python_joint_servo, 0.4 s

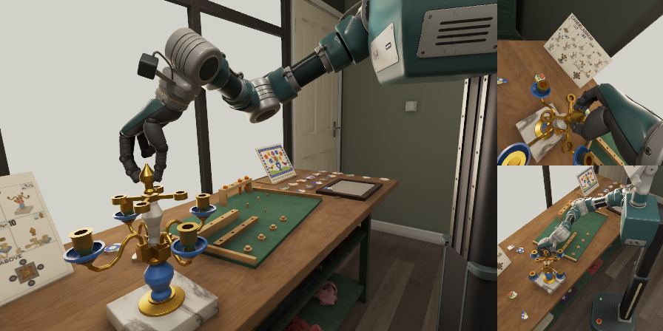R joints 61 10 -75 100 25 -99 80, 524 108 297, 0 0 -100, 100 -9 0, 22, tips 15 27 124, 24 64 126, 6 65 125, -10 43 56, -22 42 51. Torso joints 890. Base. Camera 248 553 399, 19 -96 -19, -98 -18 -4
arm.servo_j([1.062, 0.176, -1.307, 1.740, 0.440, -1.727, 1.403])
arm.gripper.move(0.022)
arm.move_thumb(0.015, 0.027, 0.124)
arm.move_index(0.024, 0.064, 0.126)
arm.move_middle(0.006, 0.065, 0.125)
arm.move_ring(-0.010, 0.043, 0.056)
arm.move_little(-0.022, 0.042, 0.051)
torso.move(0.890)
base.move(0.000, 0.000, 0.000)

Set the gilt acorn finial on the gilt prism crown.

arm.servo_j([1.048, 0.080, -1.298, 1.651, 0.384, -1.910, 1.621])
arm.gripper.move(0.007)
arm.move_thumb(0.017, 0.043, 0.120)
arm.move_index(0.023, 0.054, 0.123)
arm.move_middle(0.006, 0.057, 0.122)
torso.move(0.892)
